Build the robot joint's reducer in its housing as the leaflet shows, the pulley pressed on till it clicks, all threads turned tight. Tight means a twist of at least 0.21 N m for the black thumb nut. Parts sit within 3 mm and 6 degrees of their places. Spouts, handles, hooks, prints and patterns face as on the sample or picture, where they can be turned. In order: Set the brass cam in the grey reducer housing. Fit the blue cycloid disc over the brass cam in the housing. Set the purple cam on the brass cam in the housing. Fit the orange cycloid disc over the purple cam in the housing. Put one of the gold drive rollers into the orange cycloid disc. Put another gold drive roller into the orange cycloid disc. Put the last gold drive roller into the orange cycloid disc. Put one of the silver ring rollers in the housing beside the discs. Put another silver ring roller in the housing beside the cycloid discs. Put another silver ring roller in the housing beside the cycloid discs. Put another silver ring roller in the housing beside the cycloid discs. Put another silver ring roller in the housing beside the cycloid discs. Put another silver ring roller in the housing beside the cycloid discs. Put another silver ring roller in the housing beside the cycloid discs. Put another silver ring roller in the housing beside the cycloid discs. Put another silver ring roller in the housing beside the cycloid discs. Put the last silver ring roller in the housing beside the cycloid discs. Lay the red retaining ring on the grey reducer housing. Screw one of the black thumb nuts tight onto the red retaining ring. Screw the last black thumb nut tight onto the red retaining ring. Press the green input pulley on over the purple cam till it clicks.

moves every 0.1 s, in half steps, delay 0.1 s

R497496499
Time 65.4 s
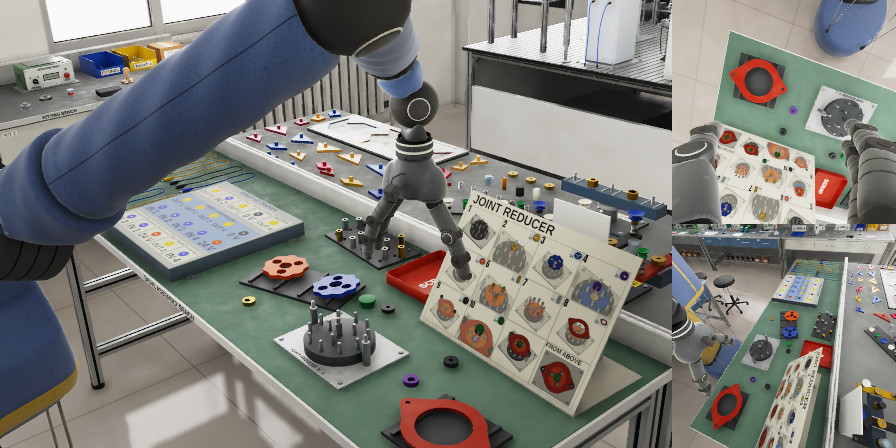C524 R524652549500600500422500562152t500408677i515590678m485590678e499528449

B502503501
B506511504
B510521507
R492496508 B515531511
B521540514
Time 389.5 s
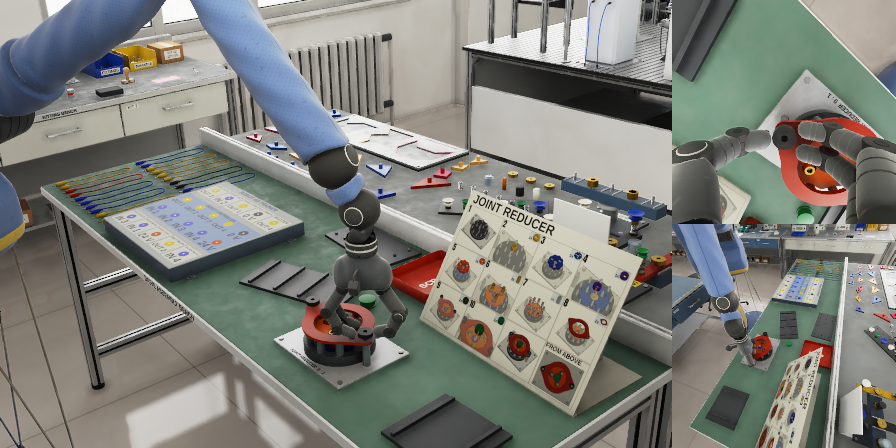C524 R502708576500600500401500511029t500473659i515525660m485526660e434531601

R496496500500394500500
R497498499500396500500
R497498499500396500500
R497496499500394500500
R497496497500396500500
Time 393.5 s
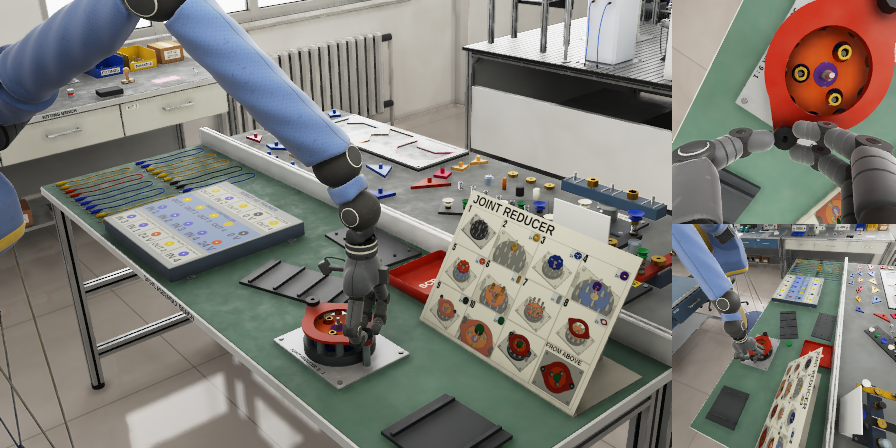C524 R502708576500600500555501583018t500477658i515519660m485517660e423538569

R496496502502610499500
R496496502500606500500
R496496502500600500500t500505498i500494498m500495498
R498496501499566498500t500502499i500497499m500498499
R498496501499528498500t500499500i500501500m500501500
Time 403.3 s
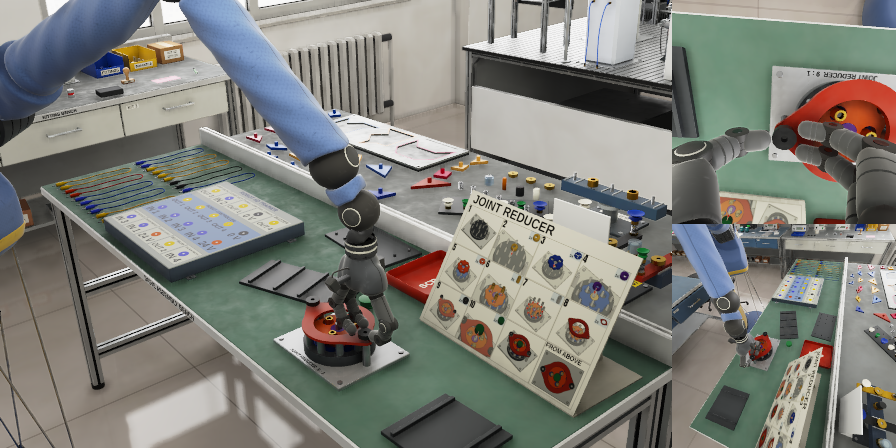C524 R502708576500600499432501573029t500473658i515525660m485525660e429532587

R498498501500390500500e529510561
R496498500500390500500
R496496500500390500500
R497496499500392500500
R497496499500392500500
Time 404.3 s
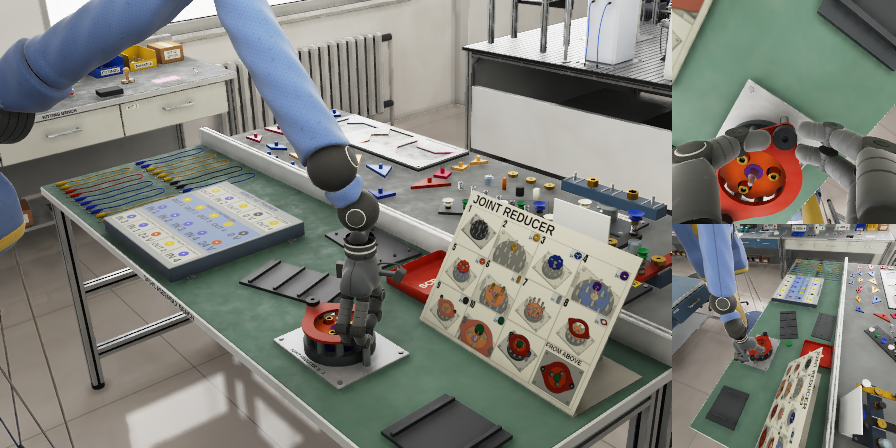C524 R501708576500600500480500402029t500473658i515525660m485525660e441535623

R497496497500392500500e526542545
R497496497501396502500
R497496497501396502500
R497496497500396500500t500505500i500495500m500495500
R497496497500396500500
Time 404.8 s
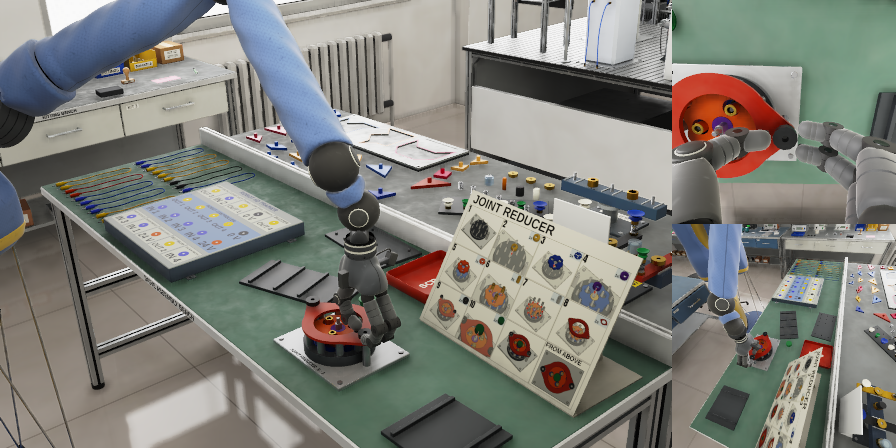C524 R501708576500600500571500430027t500474658i515524660m485524660e445543637

R497496497500418500500i500495500m500495500
Rt500498500i500499500m500495500
R497498499502516499500m500495500
R497498499502566499500i500501500m500499500
R497498499502596499500t500503499i500498499m500499499e493486450
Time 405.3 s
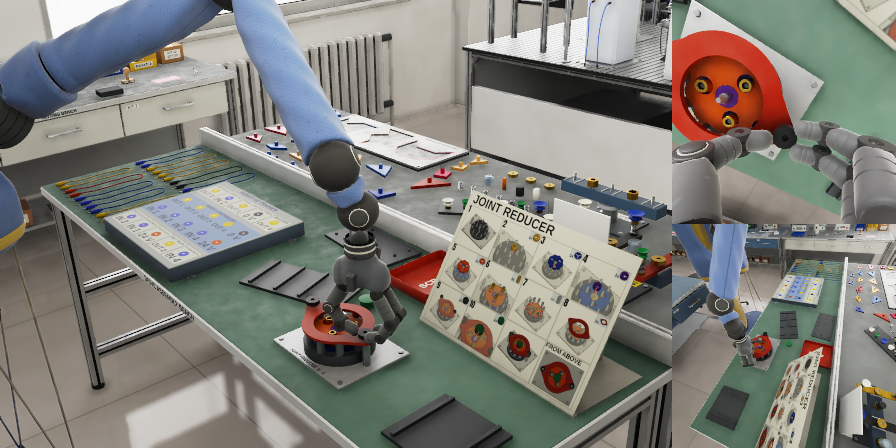C524 R501708575500600500580500441023t500475659i515522660m485518660e446544638

R498498501502604499500t500506498i500495498m500498498
R499498503500606500500t500508497i500493497m500495497
R498498501500606500500m500496498
R500498500500608500500t500507497i500493497m500495498
R500498500500608500500
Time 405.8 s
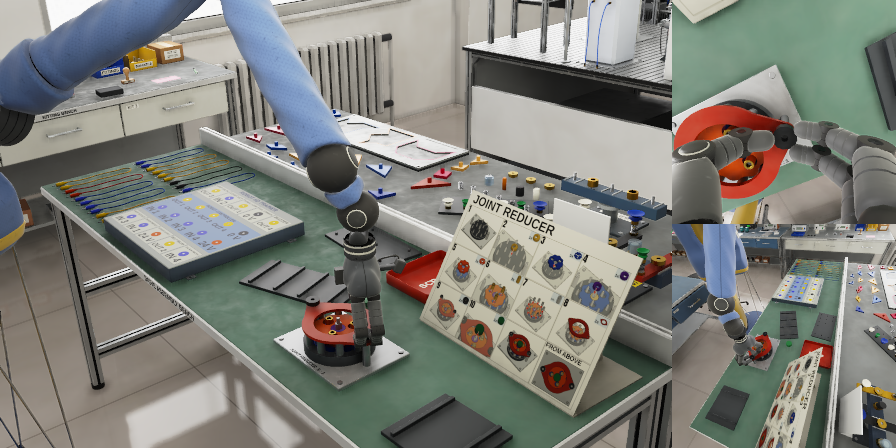C524 R501708576500600501493501400019t500477658i515521660m485517659e441536624

R500498500499608498500e491496445
R500498500499608498500
R500498500500608500500
R500498500502608499500
R499498498502610499500
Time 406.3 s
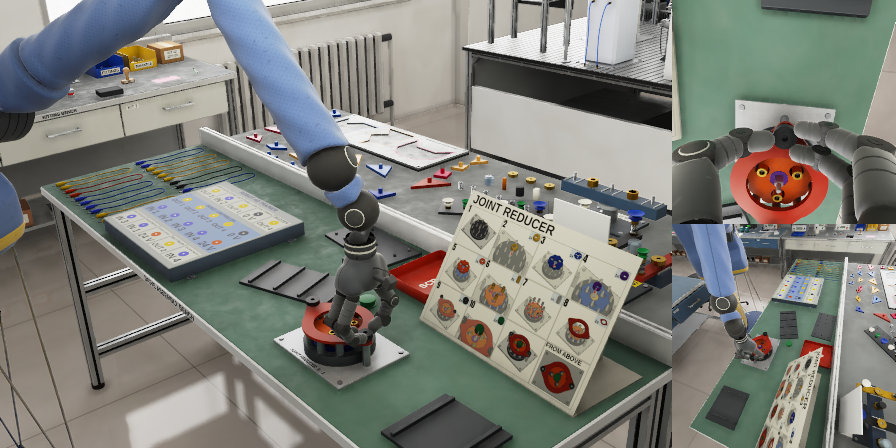C524 R501708577500600500411500455019t500477658i515521660m485517659e436532609

R499498498500608500500
R499498498500610500500e492512447
R499498498499610498500
R497498499500608500500
R497498499502608499500
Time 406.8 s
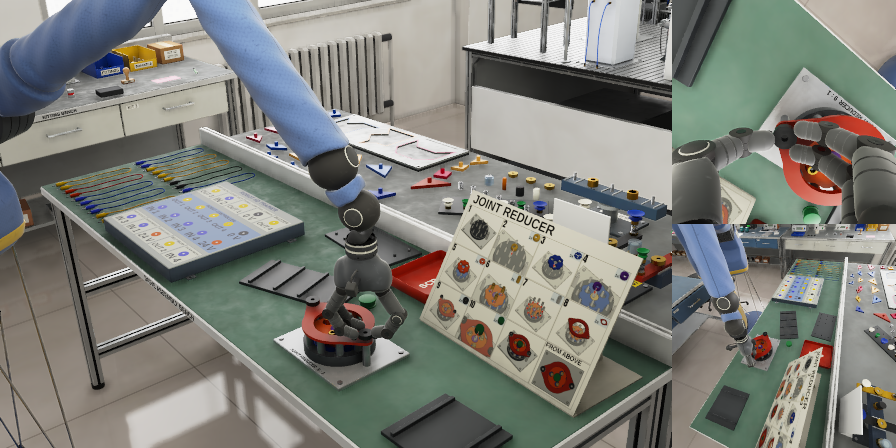C524 R502708577500600499411500545019t500477658i515521660m485517659e432531597

R497498497502608499500
R495496498500606500500
R496496500500610500500
R496498500500608500500
R496496500500608500500e492532453
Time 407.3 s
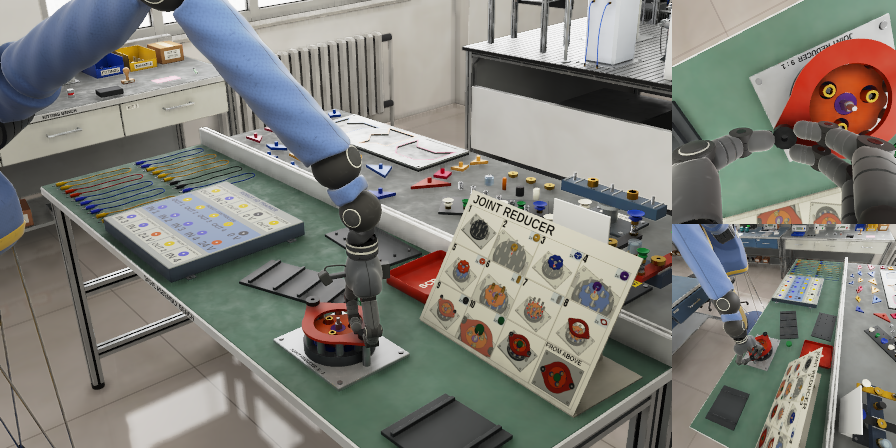C524 R502708576500600500503500600019t500477658i515520660m485517660e426535577

R496496500500608500500
R495498502499610498500
R495498502499610498500
R495498502500608500500
R496498502500606500500
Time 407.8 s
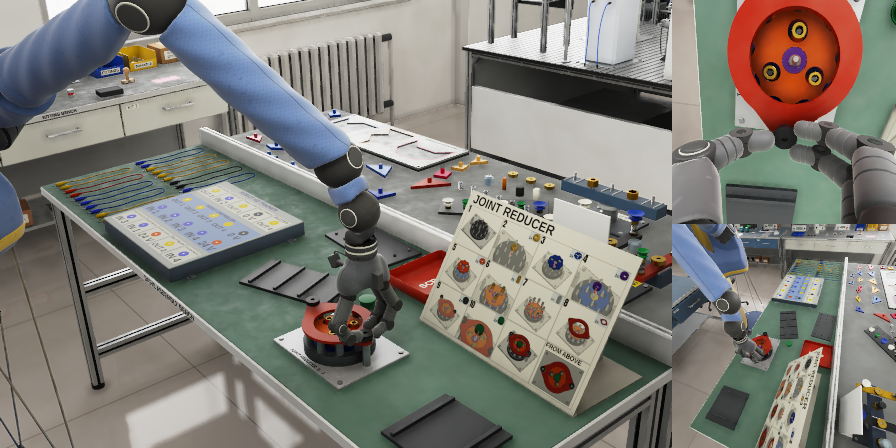C524 R502708576500600500588500548019t500478658i515521660m485518660e421542562

R496498502500592500500t500504498i500495498m500496498
R497498503500554500500t500501500i500498500m500499500
R497498503500518500500t500499500i500501500m500501500
Rt500498500i500502500m500503500
Rt500496500i500504500m500504500
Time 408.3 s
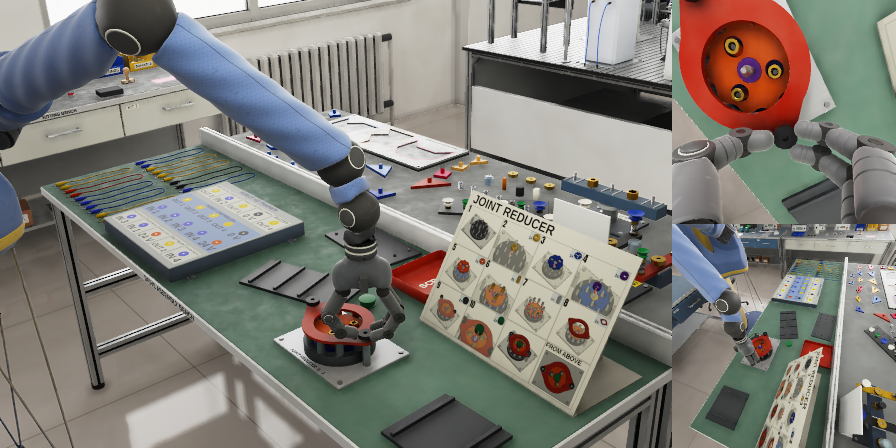C524 R501708576500600500600500506021t500477658i515521660m485518660e419546557

Rt500496500i500504500m500504500
Rt500498500i500502500
Ri500501500m500503500
Rm500503500
hold
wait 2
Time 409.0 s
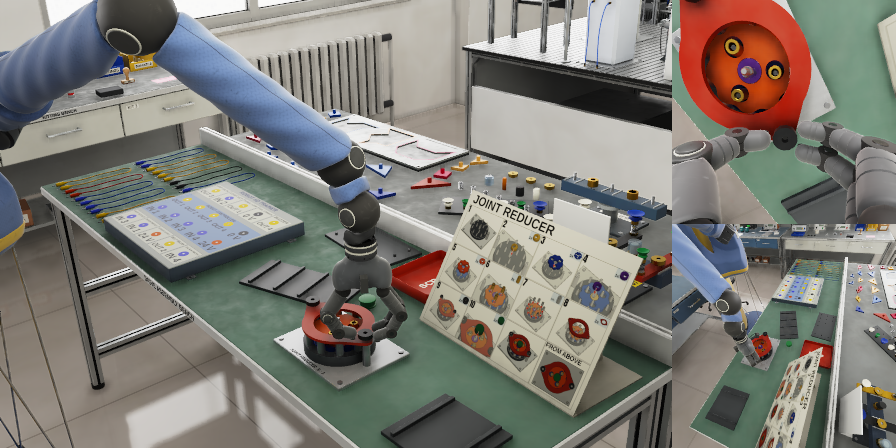C524 R501708576499600500600501506029t500473658i515525660m485525660e419546557

R500496500500454500500
R500496500500408500500e525480548
R498496501500394500500
R498496501500392500500
R498498501500392500500
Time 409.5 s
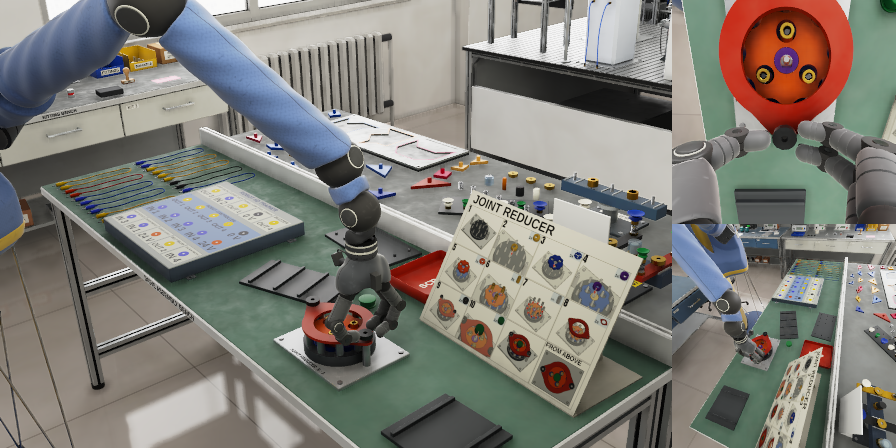C524 R502708576499600500576501565030t500473658i515525660m485525660e422541564

R498498501500394500500
R498496501500392500500
R498496501500392500500
R498496501500392500500
R498498501500392500500e528498560
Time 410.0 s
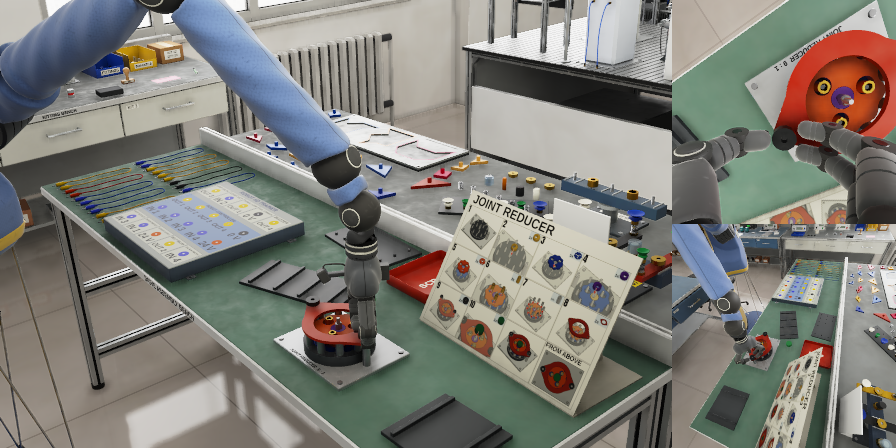C524 R502708576499600500484500599030t500473658i515525660m485525660e426535578

R500498500499394498500
R498498501500394500500
R498496501500392500500
R498496501500394500500
R497496499500394500500
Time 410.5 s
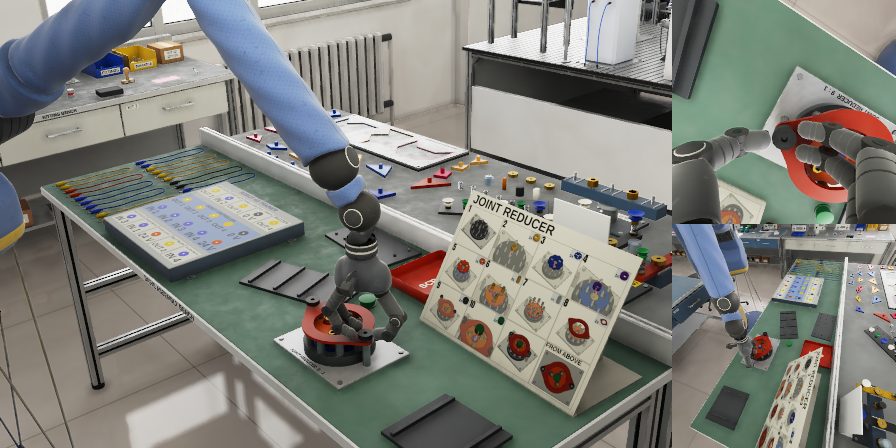C524 R502709576500600499408500538030t500473658i515525660m485525660e432531595

R496498500500392500500
R496498500502394499500
R497496499500394500500e526524554
R497496497500394500500
R496498500500392500500
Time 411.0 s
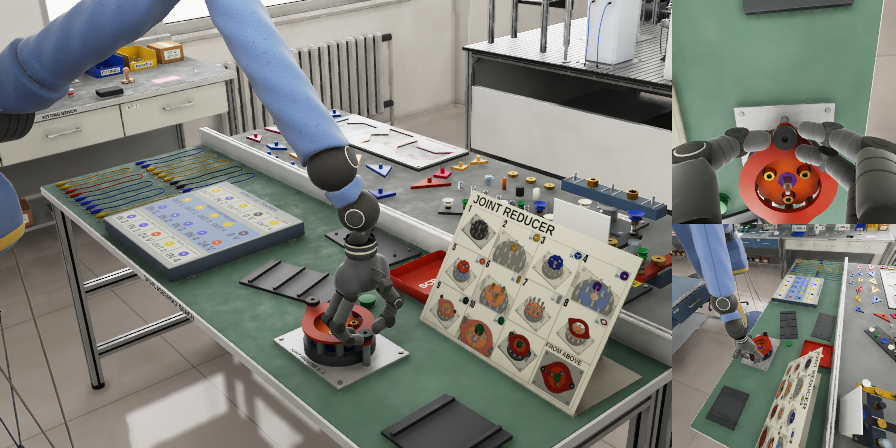C524 R501709576500600500425500434030t500473658i515525660m485525660e438533614

R497496497500392500500
R497496497500394500500
R497496497500392500500
R497496497500392500500t500505501i500495500m500496500
R497496497501394502500m500495500e526542543
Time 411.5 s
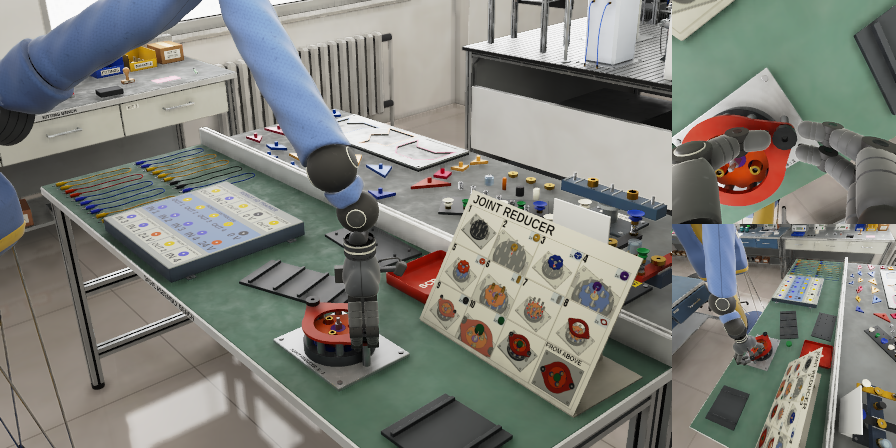C524 R501709576500600500519500402028t500474658i515524660m485524660e443538628

R497496497501402502500t500505500i500495500m500495500
R497498497500442500500t500499500i500495500m500495500
R497498497502496499500i500500499m500495500
R497498499502548499500t500499499i500499499m500501500
R497498499502586499500t500509495i500493496m500495497
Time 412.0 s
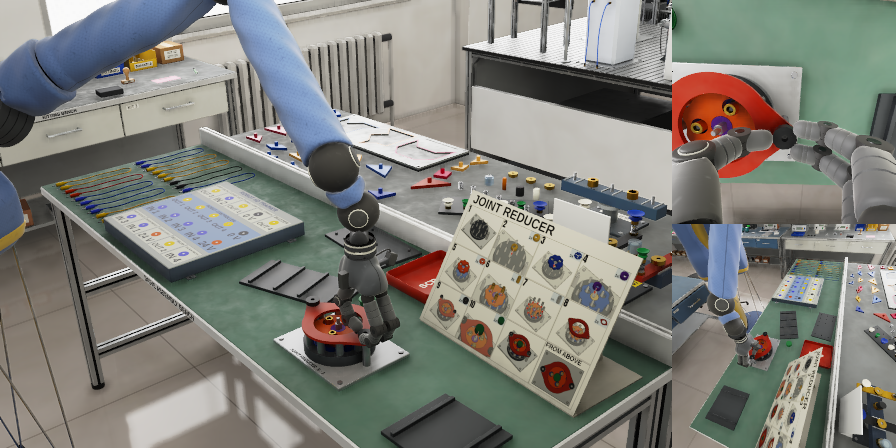C524 R501709576500600500547500412022t500475659i515520660m485518660e444541632

R498498501500602500500t500518491i500486494m500489494
R498498501500604500500t500523487i500481490m500483491
R498498501499604498500t500521488m500484491
R498498501500604500500t500522487i500479489m500482490e492498447
R500498500502604499500
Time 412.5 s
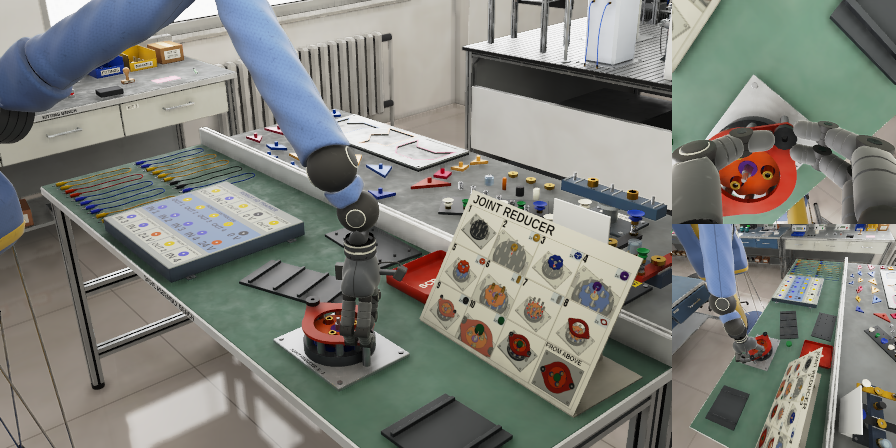C524 R501709576500600500461500408019t500478658i515520660m485518660e440535621

R500498500502602499500
R497498499502602499500
R497498499502604499500
R497498499500604500500
R497498499500604500500
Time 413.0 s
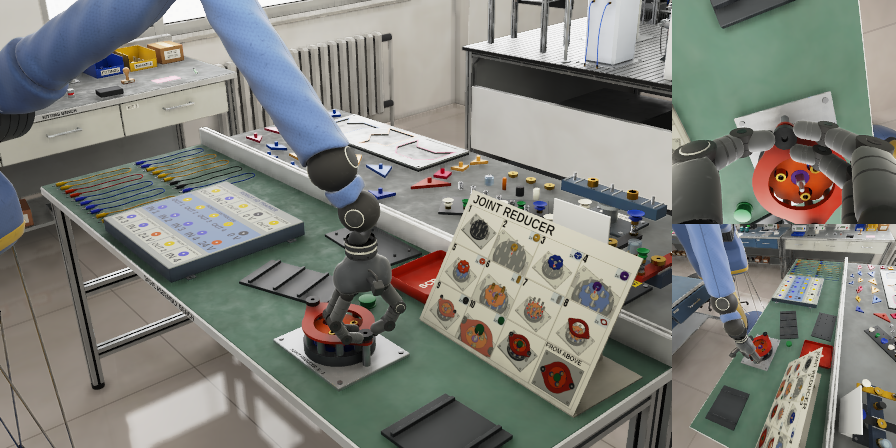C524 R502709576500600500400500490019t500478658i515520660m485518660e435531603

R498498501501604497500e492516447
R497498499501604497500
R497498499502602499500
R497498499502604499500
R497498499499602498500
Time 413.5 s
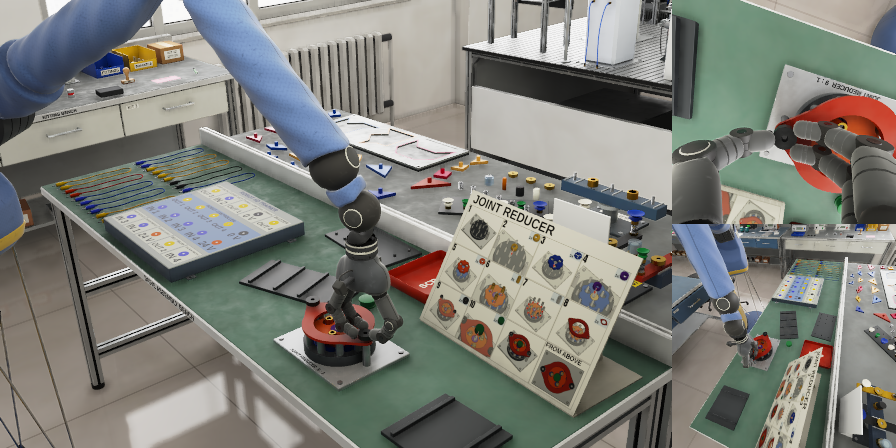C524 R502709576500600500437500578019t500478658i515520660m485518660e430532588

R496498500499604498500
R496498500502604499500
R496498500502604499500
R496498500499604498500
R496498502499604498500e495534459
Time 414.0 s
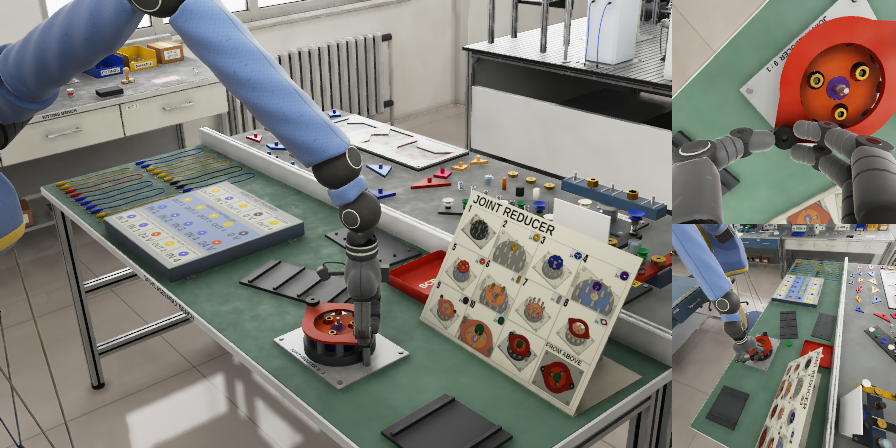C524 R502708576500600500530500596019t500478658i515520660m485518660e424537573

R496498502500604500500
R496498502500594500500
R496498502500558500500
R498498501500520500500
hold
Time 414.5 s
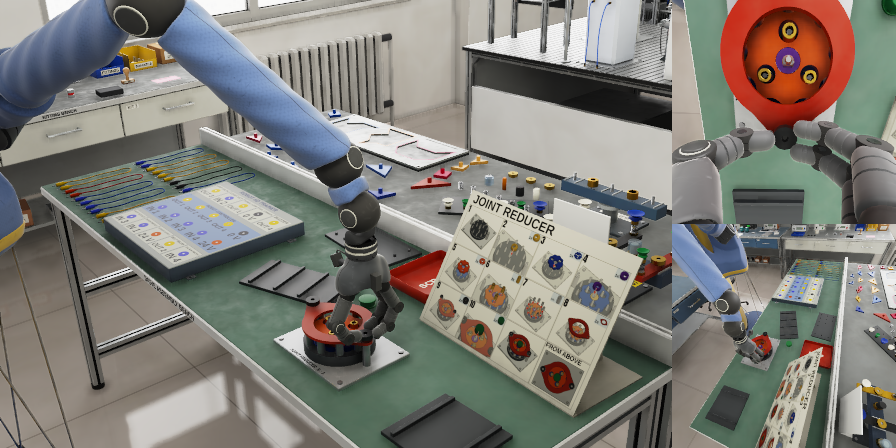C524 R502708576500600501582500557019t500478658i515520660m485518660e421541564

hold
R498498501498524501500t500518490i500481490m500484491
R496498502500550500500t500517491i500482491m500485492
R496498502500558500500t500516492i500483492m500486492
R498498501500554500500t500518490i500481490m500484491
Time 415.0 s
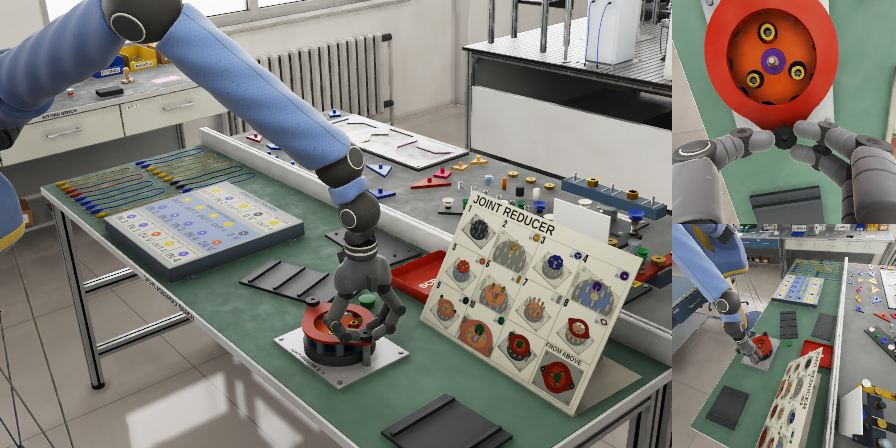C524 R502708576500600501593500536019t500478658i515520661m485518660e420543561

R498498501500534500500t500520489i500480489m500482490
R498498501498512501500t500521488i500479488m500481489
R498498501498502501500t500520489i500480489m500482490
Rt500517491i500482491m500485491
R498498501500504500500t500519489i500480489m500483490
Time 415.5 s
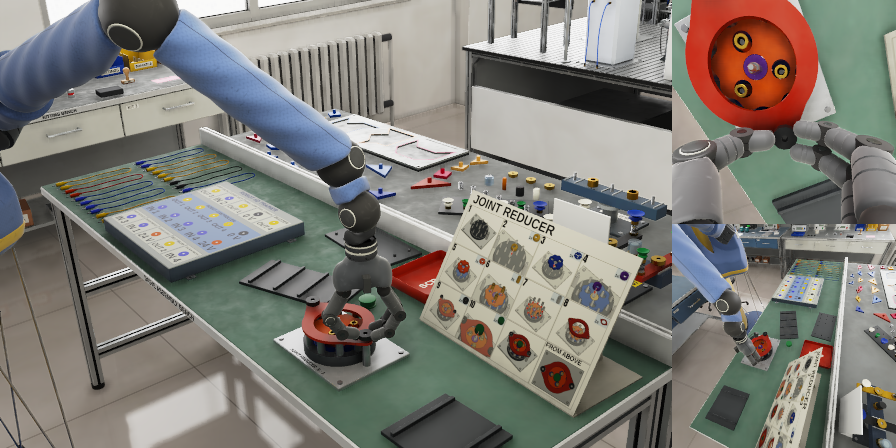C524 R502708576500600500599500516019t500478658i515520661m485518660e419545558

R498500501500524500500t500521488i500479488m500481489
R498500501500548500500
R498500501500558500500
R498500501500556500500
R498500501500534500500
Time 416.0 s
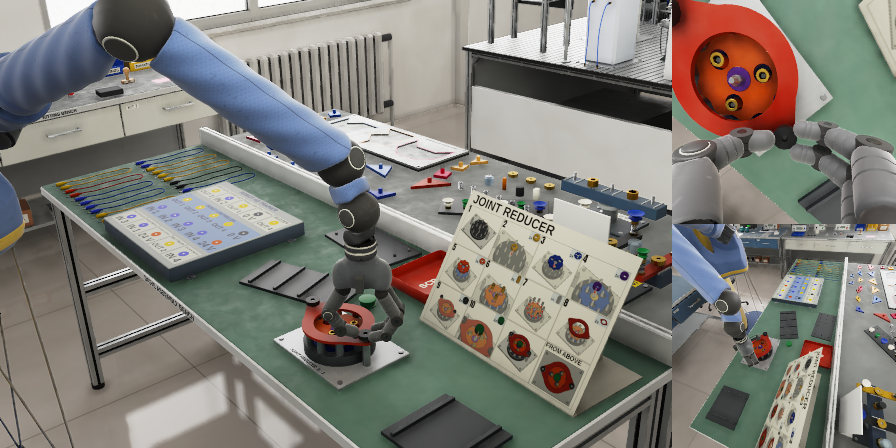C524 R502708576500600500597500477019t500478658i515520661m485518660e418549553

R498500501500514500500
hold
hold
R498500501500510500500
R498500501500520500500
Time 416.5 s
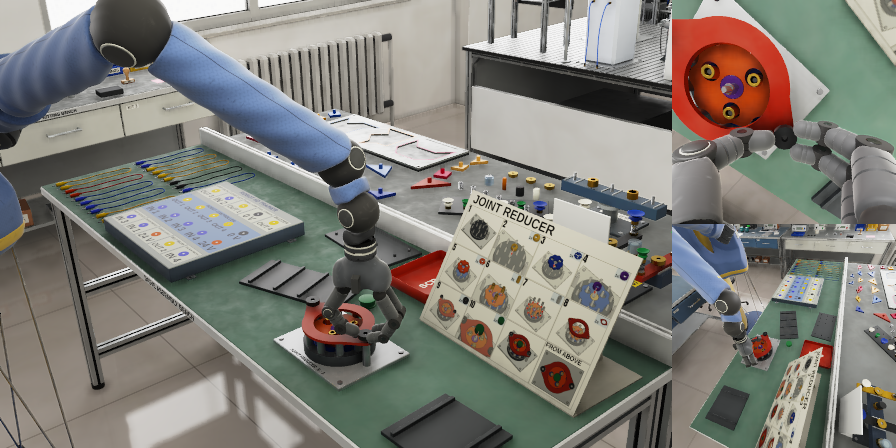C524 R502708576500600501595500469019t500478658i515520661m485518660e417550552

R498500501500516500500
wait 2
Rt500516492i500484492m500485492
Rt500506498i500494498m500495498
Rt500499500i500501500m500501500
Rt500498500i500502500m500502500
Rt500497500i500504500m500504500
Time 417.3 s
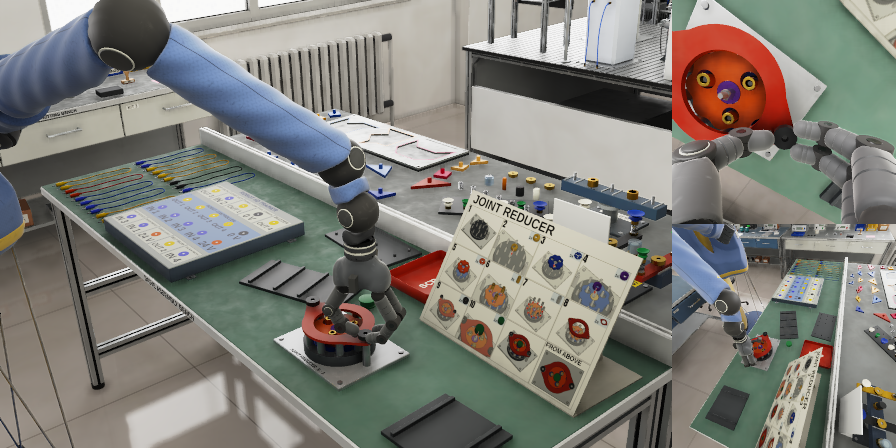C524 R501708576500600500593500462021t500476659i515521661m485519660e417551551

Rt500496500i500505500m500505500
Rt500496500m500506500
Rm500504500
Rt500500501m500502500
Rt500501500
hold
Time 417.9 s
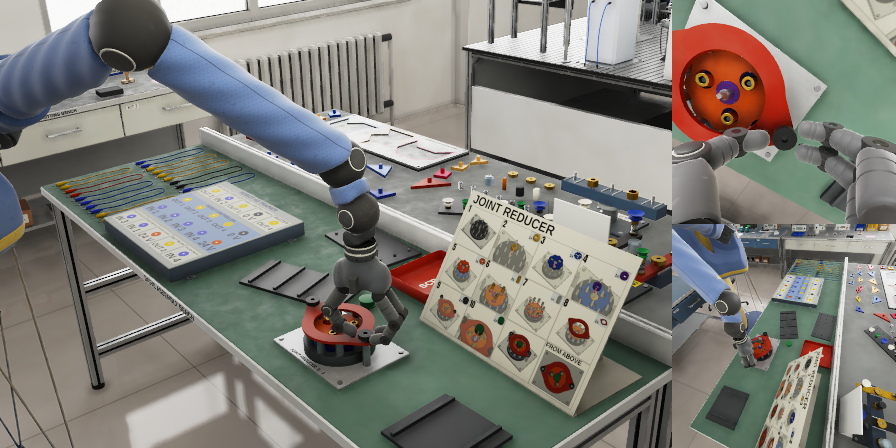C524 R502709576500600501593500462031t500472659i515526661m485525660e417551551

hold
R498496501498458501500
R498496501498414501500e527478547
R498496501500398500500
R499496503500400500500
R498496501500398500500
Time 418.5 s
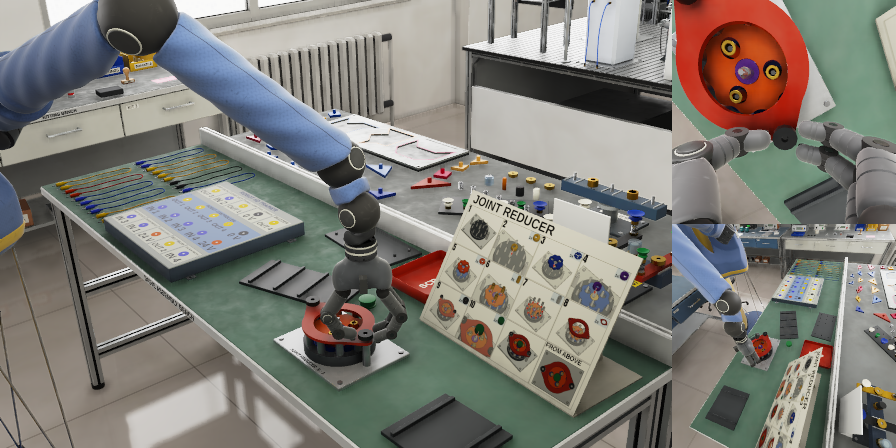C524 R502709576500600500598500521030t500473658i515526661m485526660e420544560

R500496500500398500500
R500496500500400500500
R498498501500398500500
R498498501500398500500
R498496501500398500500
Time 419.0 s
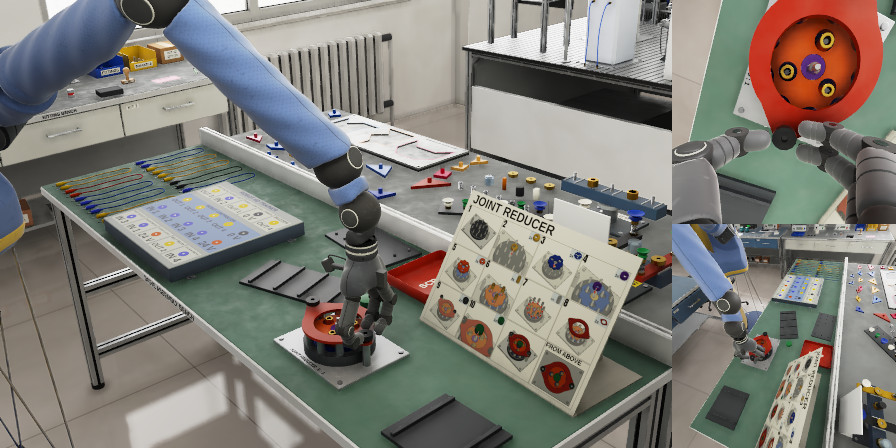C524 R502709576499600500538500593030t500473658i515526661m485526660e425537573

R498496501500400500500e527492556
R498496501500400500500t500504500i500495499m500495499
R498496501500400500500t500505500i500494499
R498498501499406498500m500495500
R498498501499446498500t500498500i500495500m500495500
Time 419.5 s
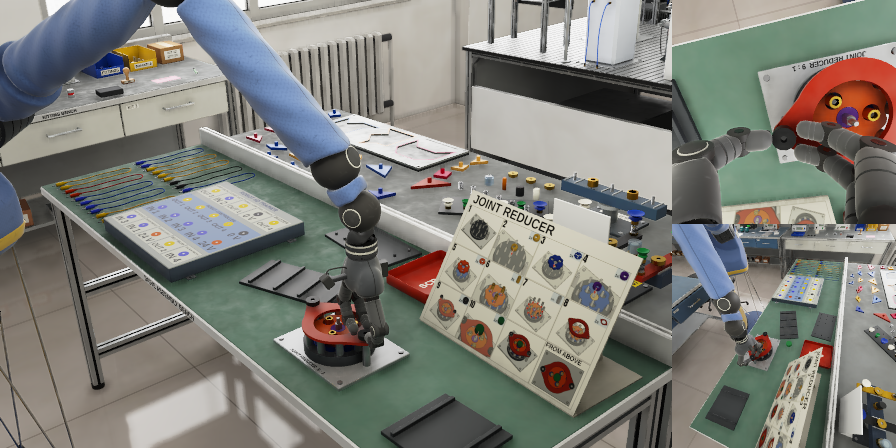C524 R502709576500600499446500584023t500476659i515521660m485522660e430532588

R499498503502492499500i500495500m500495500
R498498501502522499500t500499500i500501500m500499500
R499496498500532500500t500509496i500495497m500495497
R497496499500522500500t500517491i500490494m500490494
Rt500518490i500486492m500487492
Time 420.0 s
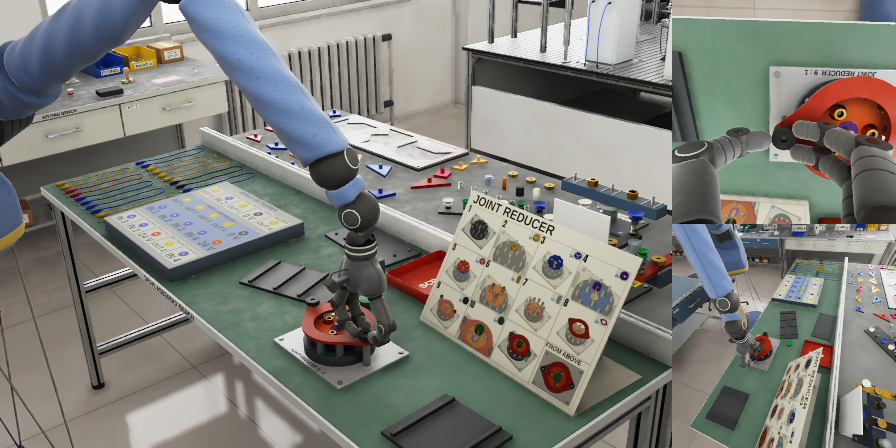C524 R502709576500600500447500585020t500476658i515519660m485518660e429533586

R498496501t500517491i500486492m500485492
R498496501500502500500t500519490i500485491m500484491
Rt500520489i500484491m500483491
Rt500522488i500482490m500480490
R498496501500504500500
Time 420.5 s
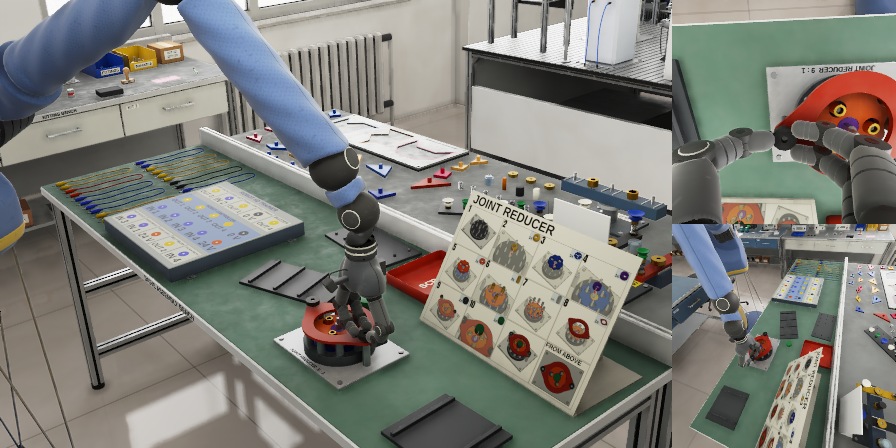C524 R502709576500600500448500586018t500478657i515518660m485519660e429533585

R498496501500526500500
R498496501500548500500
R498496501501558502500
R498496501501556502500
R498496501500536500500
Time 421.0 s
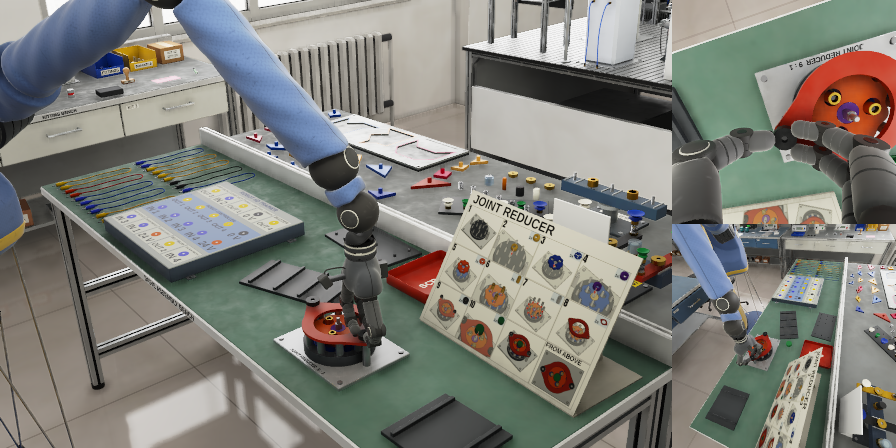C524 R502709576500600500480500598017t500478658i515517660m485519660e427534579

R499496503500514500500
hold
hold
R499496503501526502500
R499496503501548502500
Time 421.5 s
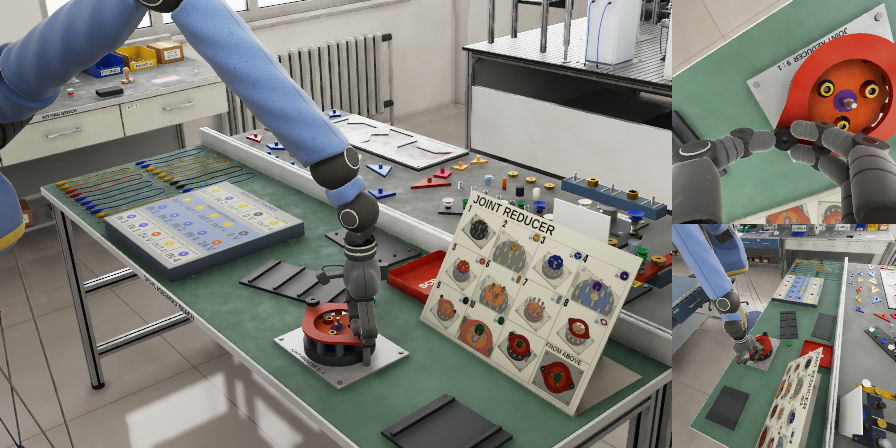C524 R502709576500600499492501600016t500479658i515517660m485518660e426535578

R499496503502536499500
R500496500502514499500
hold
hold
Rt500511495i500490495m500489495
